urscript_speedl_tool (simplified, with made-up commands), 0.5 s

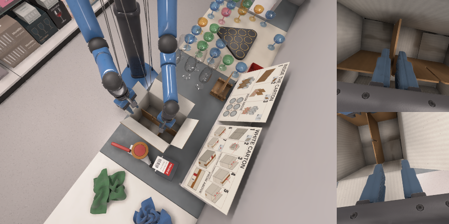R -124 789 281, 26 95 -17, -55 0 -83, 30. L 35 942 218, -15 96 -22, -83 0 55, 14. Base. Camera 1105, 7 94 32, 100 -7 0

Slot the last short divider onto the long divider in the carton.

right: speedl(in_tool([0.000, 0.000, 0.000, 0.00, 0.00, 0.00]), a=5)
right: rq_move(174)
left: speedl(in_tool([0.057, 0.047, -0.212, 0.00, 0.00, 0.00]), a=5)
left: rq_move(216)
set_base([0.000, 0.000, 0.000])
